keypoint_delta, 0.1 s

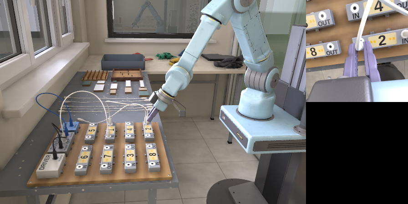R -3 395 824, -53 85 -4, -10 -1 99, 10. Camera 500, 1 37 93, 100 -2 0

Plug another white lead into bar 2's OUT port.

R499522498500499507501499488
